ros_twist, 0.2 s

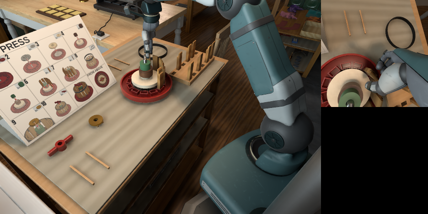R 624 74 132, -49 32 -81, 70 -42 -58, 22, tips 15 37 124, 23 73 96, 4 75 101. Base. Camera -62 453 572, 61 -40 -68, -54 -84 0

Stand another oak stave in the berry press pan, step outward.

twist: {linear: {x: 0.001, y: -0.137, z: 0.092}, angular: {x: -0.04, y: 0.01, z: 0.57}}
gripper: {position: 0.021}
thumb: {thumb_x: 0.000, thumb_y: 0.000, thumb_z: 0.000}
index: {index_x: 0.000, index_y: 0.000, index_z: 0.000}
middle: {middle_x: 0.000, middle_y: 0.000, middle_z: 0.000}
cmd_vel: {linear: {x: 0.000, y: 0.000}, angular: {z: 0.00}}
